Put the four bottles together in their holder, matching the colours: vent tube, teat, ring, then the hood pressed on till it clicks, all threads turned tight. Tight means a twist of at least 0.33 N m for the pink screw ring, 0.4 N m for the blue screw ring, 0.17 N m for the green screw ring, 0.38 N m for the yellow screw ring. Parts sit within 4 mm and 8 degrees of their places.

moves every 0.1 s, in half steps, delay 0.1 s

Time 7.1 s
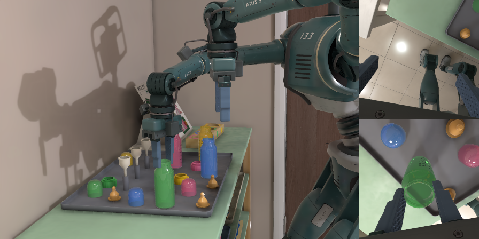C511 R487590547500600500563500578039e526522610 L522548503500600499499501600110e576481452

R501458508
R503440529499500498500
R506434560
R509440584
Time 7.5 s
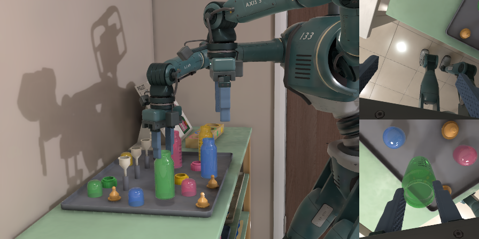C511 R487582550500600500563500578039e525518615 L522548503500600499499501600110e576481452

R510448597
R510458603
R510464603
R512464603
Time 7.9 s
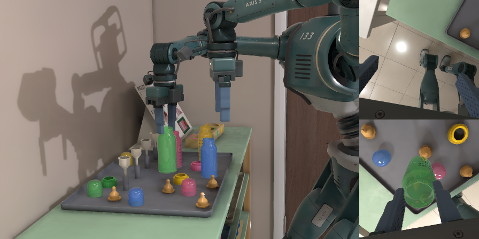C511 R489570570500600500563500578039e524510637 L522548503500600499499501600110e576481452

R511464605
R511466605
R510466603
R510466603
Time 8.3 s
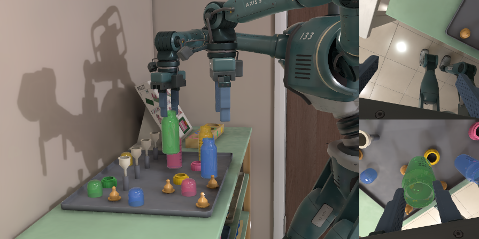C511 R491563593500600499563500578039e529507658 L522548503500600499499501600110e576481452

R511464605e546484575
R511468605e551486572
R511474605502498499500
R509482608
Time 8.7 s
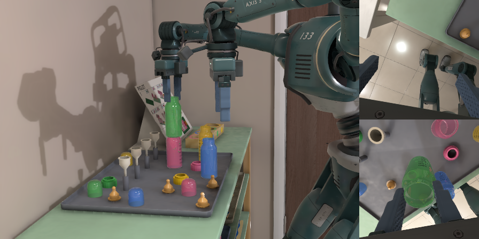C511 R493555616500600499563500578039e539504675 L522548503500600499499501600110e576481452

R509488608
R511496612
R512504609
R511512607
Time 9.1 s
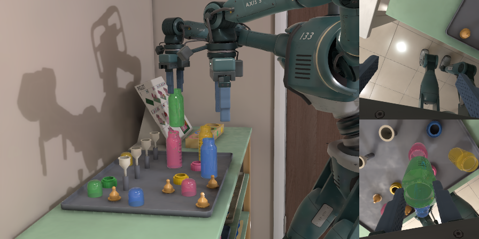C511 R495552640500600500562500579039e552506689 L522548503500600499499501600110e576481452

R511518607e556514539
R511524605e553512533
R511530605e549516528
R511534605e548518524
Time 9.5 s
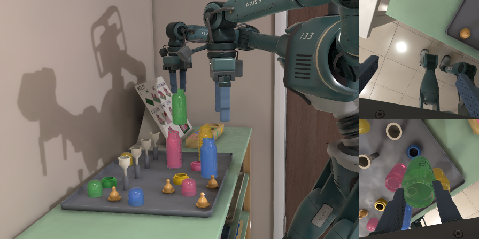C511 R497556664500600500562500579039e564509698 L522548503500600499499501600110e576481452

R510534603e539516519
R510532603
R510532603
R510534603
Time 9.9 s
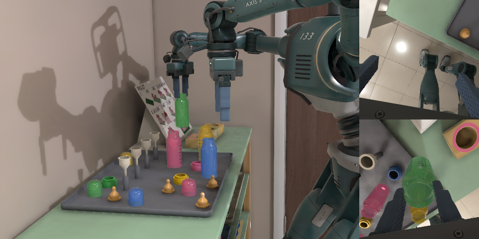C511 R499563687501600500562500579039e572513702 L522548503500600499499501600110e576481452

R510534603
R509532602
R511530594
R506526573
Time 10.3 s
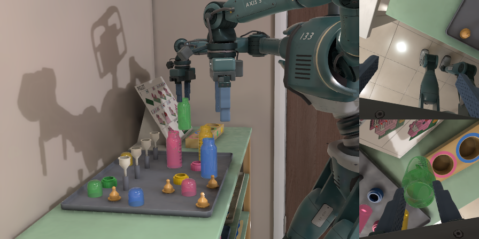C511 R501571710501600500562500579039e576516703 L522548503500600499499501600110e576481452

R504526544
R501518519
R500508506
hold
